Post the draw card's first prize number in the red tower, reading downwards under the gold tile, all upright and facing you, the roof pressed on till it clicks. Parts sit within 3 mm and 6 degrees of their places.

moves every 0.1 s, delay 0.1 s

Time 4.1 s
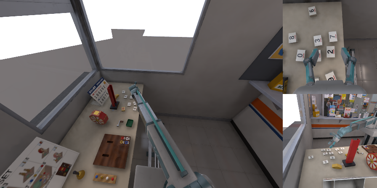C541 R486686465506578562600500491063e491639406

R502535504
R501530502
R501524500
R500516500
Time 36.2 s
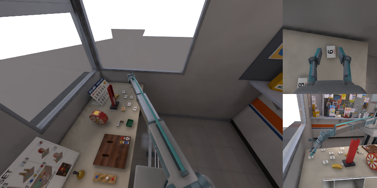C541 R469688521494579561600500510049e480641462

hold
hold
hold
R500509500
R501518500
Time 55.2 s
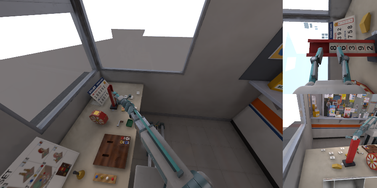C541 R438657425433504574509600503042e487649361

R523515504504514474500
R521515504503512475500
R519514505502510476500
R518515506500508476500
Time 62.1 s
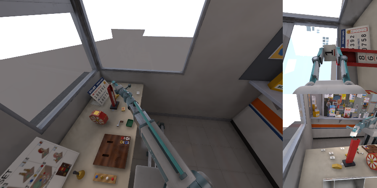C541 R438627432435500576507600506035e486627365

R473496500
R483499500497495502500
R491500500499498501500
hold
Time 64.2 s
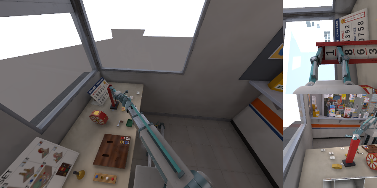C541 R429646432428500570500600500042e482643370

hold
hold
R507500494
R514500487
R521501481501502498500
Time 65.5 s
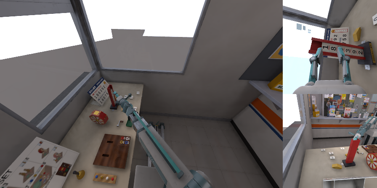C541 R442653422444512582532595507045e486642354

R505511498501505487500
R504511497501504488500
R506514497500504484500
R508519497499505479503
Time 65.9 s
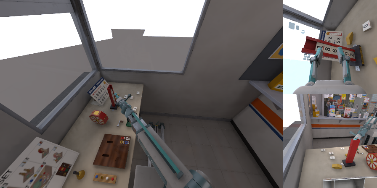C541 R443657421451518585545589507045e484642352

R509523497497505473500
R509526496496504470504
R509528496495502468500
R509528496493500468500
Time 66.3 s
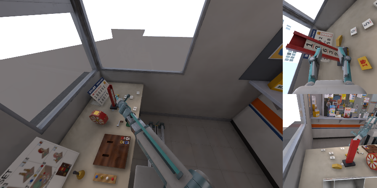C541 R446663421462532587567574502049e481642350

R509528496492498468500
R508528497490497469500
R507527497489495469500
R506527497487493470500
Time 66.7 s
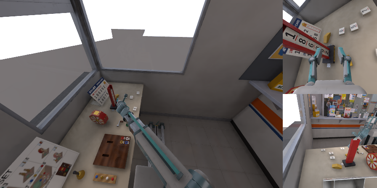C541 R449672419475550583588548498049e478640351

R506526497486491471500
R506527497485490473500
R505526498484488475500
R504525498484487477500
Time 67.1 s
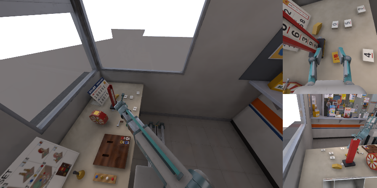C541 R451680419486567573598520501049e473639356

R503524498486489481500
R503523498489492487500
R502519499493496492500
hold
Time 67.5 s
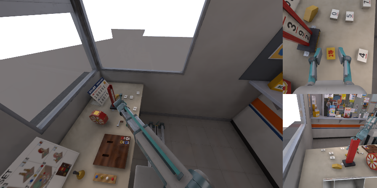C541 R452687418492579561599502511049e470639362

hold
R500502500
hold
hold
R500510500
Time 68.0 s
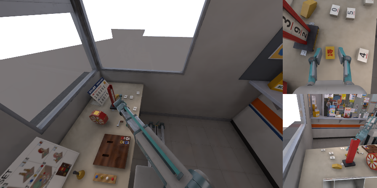C541 R452690418493580559599500511049e469641364

R500519500
R500526500
R500526500
R500523500
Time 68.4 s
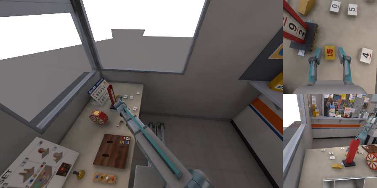C541 R452695418493580559599500511049e469644364

R500519500
R500513500
hold
hold
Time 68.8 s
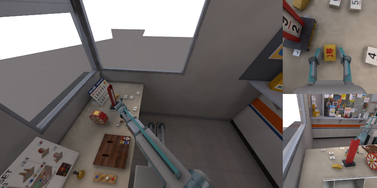C541 R452701418493580559599500511049e469650364

R500501500500500500473
hold
hold
hold
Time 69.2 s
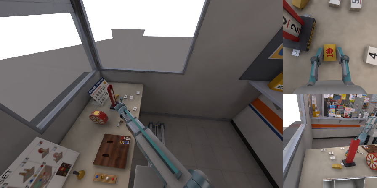C541 R452701418493580559599500511036e469650364

hold
hold
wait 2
R500488500501501501500
R500476501503502503500
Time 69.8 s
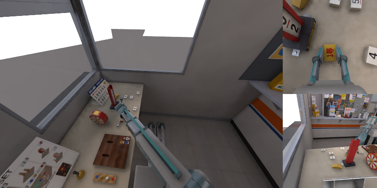C541 R452701418493580559599500511035e469650364

R499466501508505508500
R499462502512509513500
R498460503516512518500
R498459504517513522500
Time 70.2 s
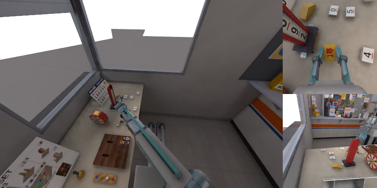C541 R452692418491575566600507506035e471646361

R498459504518512524500
R497458505517510525500
R497458505516509527500
R496457506515507528500
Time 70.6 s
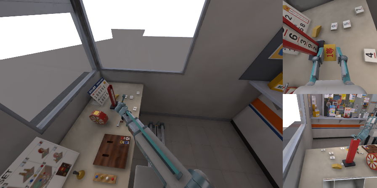C541 R451679420484558580595531497035e474642355

R496456506514505529500
R495456507512503530500
R494455507511501531500
R493455507509499531500
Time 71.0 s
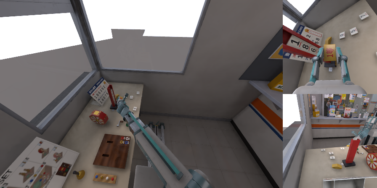C541 R450666422474540588581558498035e478640351

R492454508508497531500
R492454508506495531500
R490453509504493531500
R490453509503491530500
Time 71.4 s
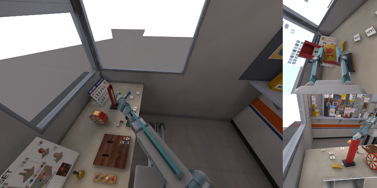C541 R447652424462522590558581505035e482637352

R490459508501491526500
R491466507500491521500
R492473506499492517500
R492475506498492514500
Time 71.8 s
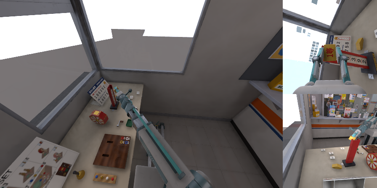C541 R444640427450508586534594511035e485634356

R488472507496490515500
R482467508493486518500
R475467509490484520500
R470471510488482519500
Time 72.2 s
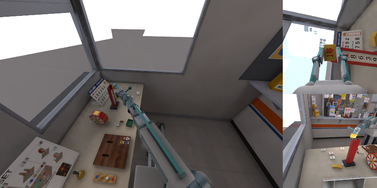C541 R440631429440502580516598510035e486630360

R469481509489485514500
R471491507492489508500
R479497504
hold
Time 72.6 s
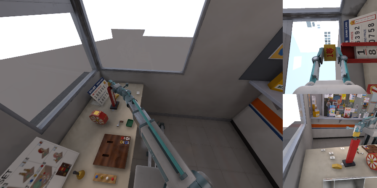C541 R431626432428500570501600501035e484625369

R495500500
hold
hold
hold
R500506500
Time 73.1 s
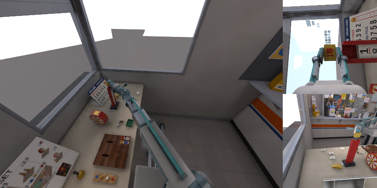C541 R429626432427500569500600500035e482625371

R500512500
R500517500
R500518500
R500518500
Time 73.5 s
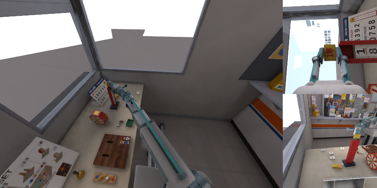C541 R429629432427500569500600500035e482627371

R500517500
R500518500
R500519500500500500510
R500516500500500500507
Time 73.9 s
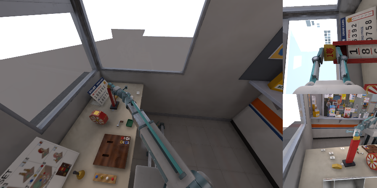C541 R429634432427500569500600500035e482632371

hold
hold
hold
hold
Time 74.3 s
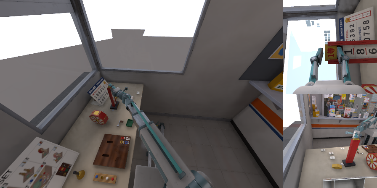C541 R429637432427500569500600500042e482635371

R507500494
R515500487
R527501483
R535502483500502500500
R541505496500508498500
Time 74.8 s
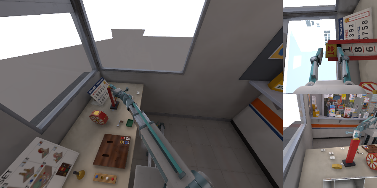C541 R433637429427500569500600500042e485635368

R542507509500514497500
R537509521500521493500
R530509525500525491500
R520507522499523491500
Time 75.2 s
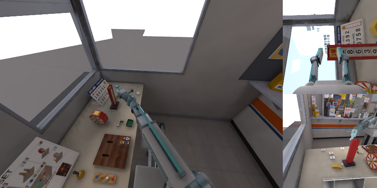C541 R445639430435502576503600500042e492635364

R512506516498517493500
R506507511497511494500
R503507508496508495500
R502506507497507495500
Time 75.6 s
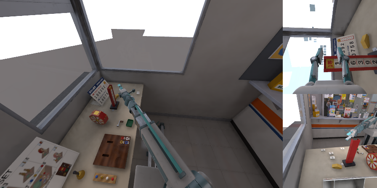C541 R450641435452508588511599497042e488634363

R503504508497506495500
R503503508497506495500
R504503509496507495503
R504507514493510491503
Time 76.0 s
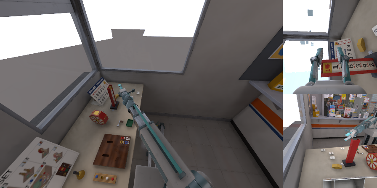C541 R451643438459513590515599493042e486634364

R504511521488513487500
R502515526483514483500
R499518527479513481500
R496518525476510481500
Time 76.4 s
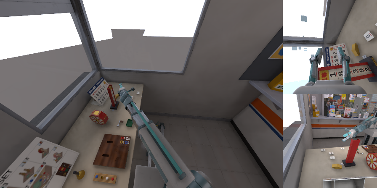C541 R452645443472526593525595481045e480630369

R494519524474507481500
R492518522472503482500
R490518520471499484500
R489517518470495486500
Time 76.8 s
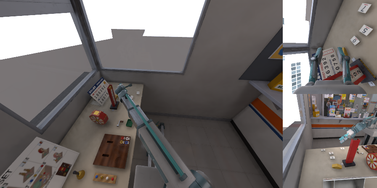C541 R451651451488552584539580455045e470622381

R489516517470493487500
R488516515470490489500
R488515514470488490500
R487514512470486493500
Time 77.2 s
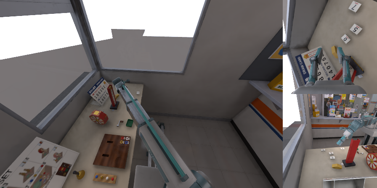C541 R448656456493577563552557436045e464614398

R487514512471484494500
R488513511471483496500
R488513511472482498500
R488513510472481499500
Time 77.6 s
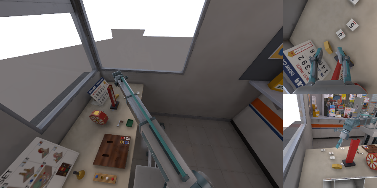C541 R444661460492593536566532432045e460610417

R488513509473480501500
R488512508474480502500
R488513508474480504500
R483519511477482504500
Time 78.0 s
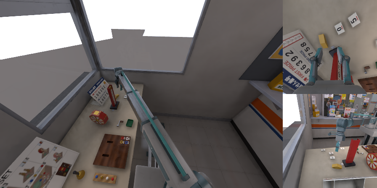C541 R440665463488599506579514440045e458610437

R478527515480484503500
R473537518485489502500
R472545518489493500500
R477545514492496499500
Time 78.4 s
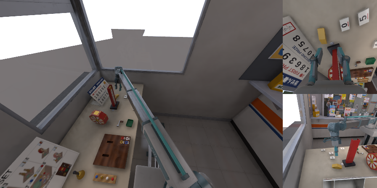C541 R435672467485597482588505453045e453617454

R485538509
R492525505497499499500
R497513502
hold
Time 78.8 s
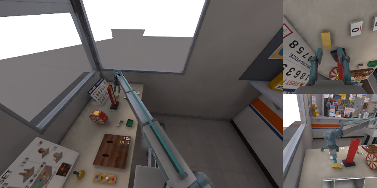C541 R429684470487596474590501456045e447629462

hold
R500501500
hold
R499500499
R495499496500499500500
